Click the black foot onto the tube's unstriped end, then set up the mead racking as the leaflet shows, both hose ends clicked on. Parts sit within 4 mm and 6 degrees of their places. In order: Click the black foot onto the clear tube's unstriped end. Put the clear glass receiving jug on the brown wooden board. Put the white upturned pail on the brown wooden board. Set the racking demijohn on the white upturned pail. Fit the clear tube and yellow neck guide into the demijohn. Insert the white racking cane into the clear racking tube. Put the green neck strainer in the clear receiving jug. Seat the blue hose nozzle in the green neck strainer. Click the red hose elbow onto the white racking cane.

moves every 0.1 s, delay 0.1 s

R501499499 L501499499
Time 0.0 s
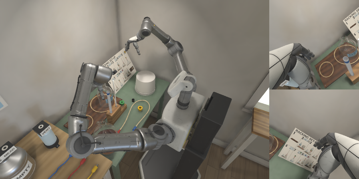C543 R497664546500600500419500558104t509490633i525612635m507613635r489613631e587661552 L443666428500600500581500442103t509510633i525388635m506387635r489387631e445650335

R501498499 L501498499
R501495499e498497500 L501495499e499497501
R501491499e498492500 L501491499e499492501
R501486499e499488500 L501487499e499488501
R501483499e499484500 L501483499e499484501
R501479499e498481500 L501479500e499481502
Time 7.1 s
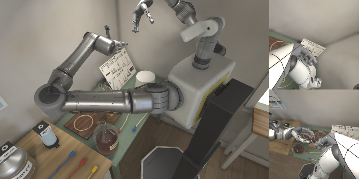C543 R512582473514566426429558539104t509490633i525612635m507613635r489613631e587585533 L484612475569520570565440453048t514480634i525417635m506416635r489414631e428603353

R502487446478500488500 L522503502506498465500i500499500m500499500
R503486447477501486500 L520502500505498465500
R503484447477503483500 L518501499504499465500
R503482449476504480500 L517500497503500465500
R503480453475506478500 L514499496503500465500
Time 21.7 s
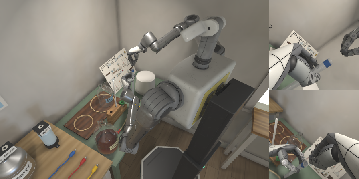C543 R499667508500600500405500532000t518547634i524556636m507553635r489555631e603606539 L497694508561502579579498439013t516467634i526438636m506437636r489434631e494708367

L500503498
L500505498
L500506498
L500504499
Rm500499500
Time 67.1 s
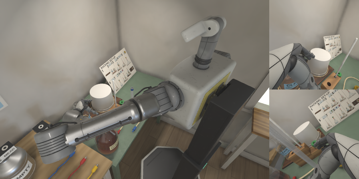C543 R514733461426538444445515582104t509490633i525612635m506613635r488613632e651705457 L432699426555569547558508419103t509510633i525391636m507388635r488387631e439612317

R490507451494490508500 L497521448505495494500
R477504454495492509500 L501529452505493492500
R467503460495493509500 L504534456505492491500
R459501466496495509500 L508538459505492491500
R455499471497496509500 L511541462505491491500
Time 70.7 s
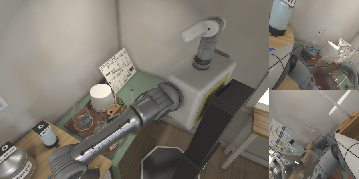C543 R467734418433499425425500567104t509490633i525612635m506613635r488613632e603712450 L436733382554541573580500441103t509510633i525391636m507388635r488387631e446633309

Re492495526
R501499500e486491537
Re479486546
Re472481549
R498502496e470483535 L505501504
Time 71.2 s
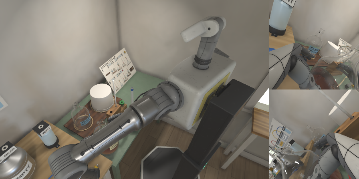C543 R467733418433500426426500567104t509490633i525612635m506613635r488613632e598709466 L436733382554541573580500441103t509510633i525391636m507388635r488387631e446633309

R494504491e475491511 L510503509500501500500
R492503488e482497495 L513503511
R493501488e488500490 L512501510
R494500490501500500500e490500491 L510500509
R495500492 L508499508
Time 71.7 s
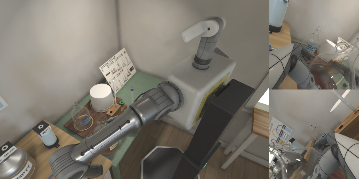C543 R464735413434500425425500566104t509490633i525612635m506613635r488613632e587704473 L441735386555541573580500440103t509510633i525390636m507388635r488387631e446635310

R495499494 L508499508i500497499
R495499494 L509499509
R495499492 L509499510
R494498491t501506502 L510499510t501493502
R493498490t501509503m500497501 L511499511t501490503i501504501
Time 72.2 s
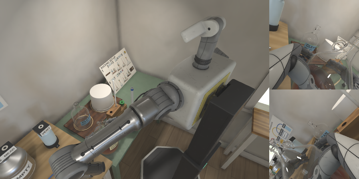C543 R461736411433500425425500567104t508483630i525614634m507616634r488614631e585704470 L443735389555541573580500440103t508518630i524384633m506386635r488387631e446635310

R492498488t502512504m500496502r500499500 L512499512t502487504
Rt502515505i499496501m500494502r500498500 L511500511t502484505i502508503m501504501
R496497490t503519506m500492502 Lt502481506i503509503m501505501
Rt503523507i499493502m500491502r500496501 L511500510t503479507i503511504m501506502
Rt503525508i499492503m499489502 Lt503477507i503512504m501507502
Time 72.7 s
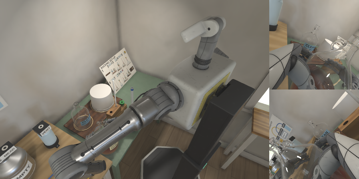C543 R460736410433501426426500567104t507478628i525617633m507618634r489616630e583704468 L444735390554542573580500440103t507521629i524382632m506384634r488387631e446635310

Rt504527508i499490503m499488502r500495501 Lt503475507i503513504m501508502
R496493491t504528508i499488503m499487502 L511496510t504473508i503514505
R496488490t504529509i498486504m499486503r500494502 L511491511t504471508i503516505m501509502
R496484490t504531509i498485504m500486503 L510486511t504469508i503517505m501510502
R496479489t505534510i499483505m501485503r501494502 L510482510t505467508i504518505m502511502
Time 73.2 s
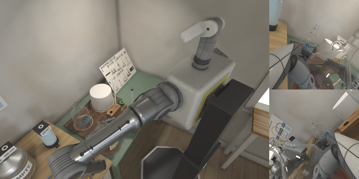C543 R460735410433502426426500567104t507477628i524615633m505617634r488614631e584704469 L444734390555542572580499440103t508519629i524382632m505383635r488387631e446634309

R497476488t505536510m502485502 L510480509t505465508i504520505m503511502
R497476488t505537510i502483504m503484502 L510482509i504521506m504512502
R496481488t505539510 L509486510t505465508i504522506m504513502
Ri503483504m504483502r501495501 Li503524506m504514502
Li503525507m503515502
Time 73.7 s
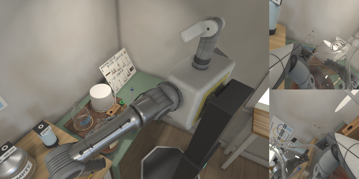C543 R460729410433502426426500567104t507478628i523615634m505616635r488613631e584703473 L445728390555542572580499440103t508519629i525382633m506383635r488387631e446628308

Rm504482501 Li502526507
Ri502483504m503481501 Li502527507m503516502
Li502527507m503516502
Ri503484504m503481501 Li502528506m503516501
Rm503480501 Li502528506
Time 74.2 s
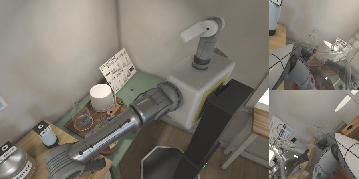C543 R460730410433502426426500567104t507477627i524614634m506615635r489613631e584703473 L444728390554542573580500441103t507521629i525384633m506385635r488387631e446628308

R495489489r500496501 L509494510i502528506m503516501
R494482489i502484504m503480502 L510487511i501529506
R494472489m503479502 L510478513i501530506m503516501
R494457490499500502500 L510464515502502499500
R494445492i501484504 L510452516i501531506
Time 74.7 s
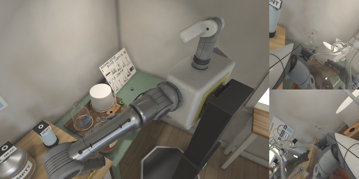C543 R460725411433502426426500567104t507477627i526614634m506615635r489613631e584702475 L444723391554542573581500441103t507521628i525385634m506386635r488387631e446625307

R493437494499500502500m503478502 L509443518502503499500i501531506m503516501
R493435495499500502500r499497500 L509441520502503499500i501532506
R493435497499500503500 L508441522502503499500m503516501
R492435499499500503500r499498500 L508441524503503499500i501532506m503516501
R491436503m503477502 L507441527503503499500i501532506
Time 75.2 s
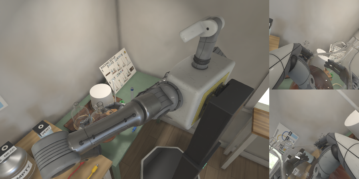C543 R459698415431503428428500569104t507476627i526613634m506614635r489612631e575690492 L443696395555542572579500439103t507523628i525386634m507388635r488387631e449603304

R490437506499499502500i500485504 L507443530502503499500i501532505
R489439511500500502500r500499501 L506445534502503499500i501532505
R488441514 L506447537
R487445519 L504449542503503499500i500533505
R486449523m503476501e476442526 L503453546m502514501
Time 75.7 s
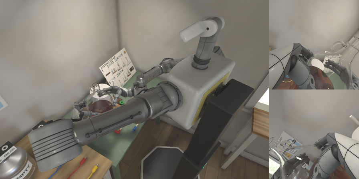C543 R456671426429504429429500571104t507476627i525613635m506614635r489613631e567672507 L439670407557541571578500438103t507523627i525387635m507388635r488387631e455587303

R484455528e473422529 L502459551
R482460532e477416526 L500465554i501533505
R481467536500498502500m503475501r500499501e487433517 L499471557m503513501
R481473537e496454511 L499477559
R481478539e498462508 L499482561e468528533
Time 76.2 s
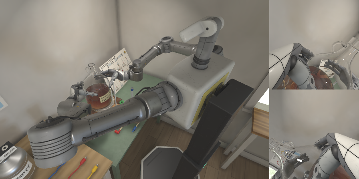C543 R449656449429503430430500571104t507476627i525613635m506614635r489613632e563637524 L432655431557540572578500437103t507524627i525387635m507388635r488387631e451590306

R482482540500499502500r500499500e497466505 L499486562502502499500m503512501e466520543
R482488539501500502500i500485503m503474501e497476502 L500490562502504499500
R483494537500501502500r500498500e498492500 L499497561501505500500
R483502534500502502500 L499506560501505500500
R485508533500503501500 L501513559501506500500m502512502
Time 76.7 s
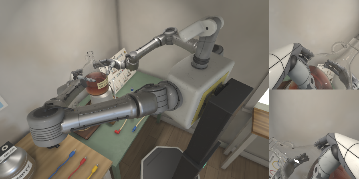C543 R443654477427504432431499573104t507475627i525613634m506614635r489613632e568623530 L425654459560538570576500435103t507523627i525387634m507388635r488387631e437600325

R488517529500504501500r500499500 L504521555501508500500
R490523524500505502500m503474501 L505528551501508499500i501534505e489576546
R490528520500505502500 L506532547502508499500e496575550
R491529519500506502500 L507532546502508499500m503511501e503571553
R491530517500505502500 L509534543501508499500i502534505e508563554
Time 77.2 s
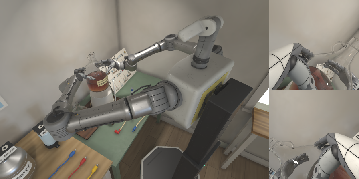C543 R440670499420505440440499580104t507476627i525613634m507614635r489613631e573635530 L420670482567538564568501427103t507523628i524386634m506388636r488387631e430630345

R491527514500504502500m503473501 L510532538501507499500e511551553
R492521505500503502500 L512525528501506499500e510534543
R493513495i499485504 L514517517e508522530
R493502489 L516505509m502511501
L516497506
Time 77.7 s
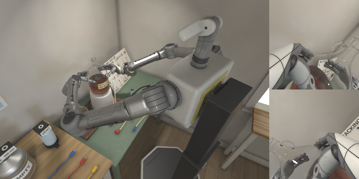C543 R439687509416505446446498584104t507476627i525613635m507613635r489613631e575651525 L418687493572538559563501422103t507523628i525386634m507388635r488387631e434652363

Rm502473502r501500500
Rr500501500
Lm502510501
hold
hold
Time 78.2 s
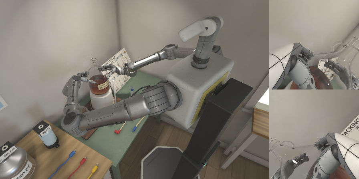C543 R439687508416505446446498584104t507475627i525612635m506613635r489614631e575652524 L418687493571538559563501423103t507523628i525386634m507388635r488387631e434653363

hold
R492491488499498503500 L516493507501502501500m501510501
R492494489498498505500m503472501 L516494508500502502500i501535505
R493497489498499505500 L516497509500503502500
R493498488 L515500508500503501500
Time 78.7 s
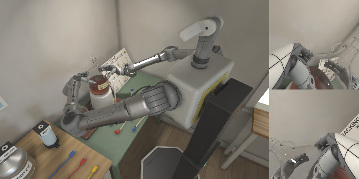C543 R439689509416503446446498584104t507475627i525612635m506613635r489614631e576655523 L418687493570540559563502423103t507523628i525387634m506388635r488387631e434652363

R492498488 L515503507m502509501
R492498488 L515502507
R492498488i500486503m503472500 L515501507
R493499488 L516502507
hold
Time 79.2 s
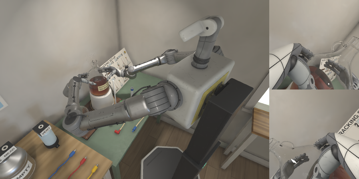C543 R439692508416501446446498584104t507476627i526612635m508613635r489614631e576660520 L418690493570541558563503422103t507523628i525386634m507388635r488387631e435654364

R493499489
Li500535505
Ri497486503m500472500 L516501508m501509501
R494498489
R498498491 L513500505m500509501
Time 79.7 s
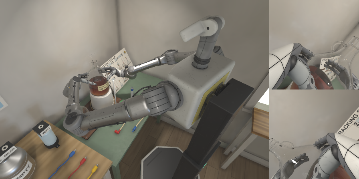C543 R438692508416501446446499584104t507476627i527612635m508613635r489614631e575661520 L418691493570541558563502422103t507523628i526386634m507388635r488387631e435655365

R503498494i497486503 L508500502
R506498498m500471500 L504500499
R509498501i497486503m499471500 L500500496
R511497502501499502500 L497499494i499534505
R511497503t504531507m498478500 L495499493m500506500
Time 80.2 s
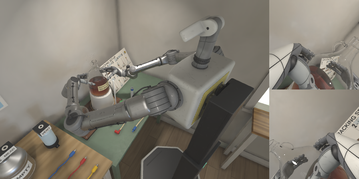C543 R442692510416501446446498584104t508486632i524606636m508606636r489614631e578662521 L416691492571540557562502422103t508517631i528389635m507391636r488387631e436656365

R512497506m499482499 L492499492i497530504m500503500
R514496508t503522504m499486500 L490498491i496527503m499500500
R512493506t502512502i501506499m499495500 L491495492i496522502m499494500
R510491506t500502500i501512498m500514501 L495493495t502490501i498509500m500493499
Rt498487498i502512498m500521500 L498494498t500501500i500497499m500494499
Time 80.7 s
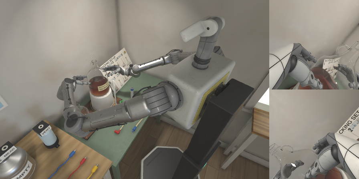C543 R447691513416500445445497584068t512512638i524603637m506590636r489614631e585662523 L410690487572540557562502421067t512487637i524415639m506391636r488387631e436657364

Rt497481496m500519499 Lt498515498i501483498
R502498500t497482496 Lt497521497i501476497
Rm500504499 L501498499t497518496i501479496
Ri500502499 Lt498511497
Li500496499
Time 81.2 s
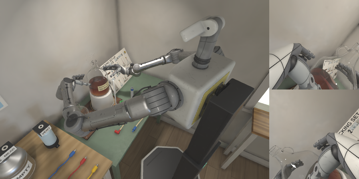C543 R448690514416500445445497584104t509491633i525610636m507612636r489614631e586661524 L410689487572540557561502421101t509507634i525392636m506387635r488387631e436656364

R503498499
Rt500499500 L503497499
hold
R502498499
hold
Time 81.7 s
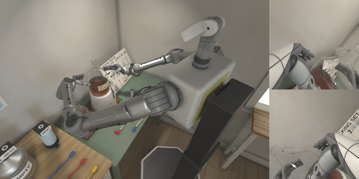C543 R449690514416500445445497584104t509490633i525608636m507612635r489614631e586661524 L410689487572540557561502421103t509510633i525389635m506387635r488387631e436656364

hold
R502491501500499500500 L501491499501499500500
R502486502499497500500 L501484497501498499500e496492497
R501493502499494501500 L503487495503496498500e498496492
R500508505499493501500e499524486 L505495495504495496500
R499516506498492500500e493523484 L506501495505494495500
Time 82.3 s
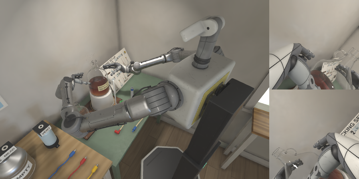C543 R449687514419499441441497581104t509490633i525607636m507613635r489614631e587661524 L410685486570538560564503423103t509510633i525389635m506387635r488387631e435654360

R495510505499489499500e481496496 L507503494507492494500
R493500503500486498500e467468508 L509506492508490492500
R489494507500484499500e454457505 L510507491509489491500
R486495512499484499500 L510507490510489491500
R487497511499486499500 L511508491510489491500
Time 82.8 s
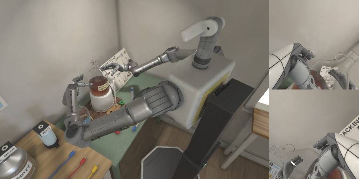C543 R446691517434500425425499566104t509490633i525607636m507613635r489614631e576655523 L413686483563521574576503435103t509510633i525389635m506387635r488387631e439661351

R490496508500489500500 L510508492509489491500
R495496504500494500500 L510506494508491492500
R500496501500498500500 L508503495506493495500
R503498500 L506501497503496497500
hold
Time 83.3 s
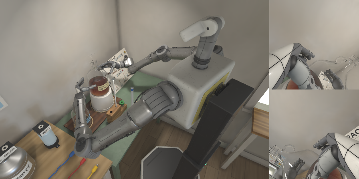C543 R441689520448500415415500552104t509490633i525607636m507613635r489614631e559651516 L416690480551502586586501449103t509510633i525389635m506387635r488387631e449674345

hold
hold
R498502493 L505502506501500500500
R495505486 L509504512
R494504484 L510504514
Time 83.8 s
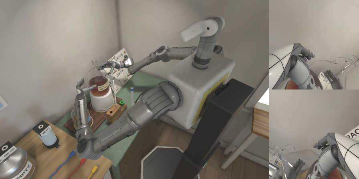C543 R440690520448500415415500552104t509490633i525607636m507613635r489614631e558651515 L417690480550500587587500450103t509510633i525389635m506387635r488387631e450676345

R495502486 L509502512
R497500489 L508500510
R498499490 L506498508
R497498490i500505499 L507498508
R497498489i500504499 L508499509i500499500
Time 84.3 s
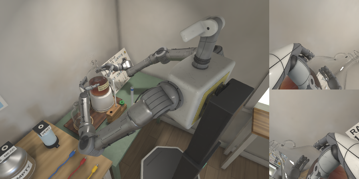C543 R437692514447500415415500553104t508488632i525610636m507613635r489614631e557653513 L420692486550500587587500450103t508513632i525388635m506386635r488387631e450677350

R496498488t501505501i500503499 L509499510t501494502m500502501
R496499487t501507503 L509498511t501492503
R495499485t501510503i500498500m500496501r500499500 L511498512t501489504i500503501m500505502
R495499484t502512504i500497501m500494501r500498500 L512498513t502485505i500504502m500507502
R495498484t502515505i499496501m499493502r500497501 L511498512t502482506i499506502m500509502r500503501
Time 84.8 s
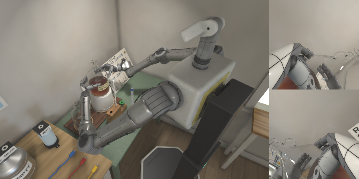C543 R435692512447501415415500553104t508481630i525616633m507617634r489615631e556653513 L421692489549500587587500451103t507521629i525383633m506382634r488384630e449676352

Rt502519506i499495502m499491502r500496501 Lt503478507i499507503m500510502r500504501
Rt503521507i499494502m500490503 L511498510t503476508i499508503m500511502r500505501
Rt503523508i499493503m500489503r500495502 Lt504473509i499508503m500512503r500505502
Rt503525508i499492503m500488503r500494502 L511498510501501499500t504470509i499509503m500513502
R496495486t504528508i499491503m500487503 L511495510t504469509i499510503m500514502r500506502
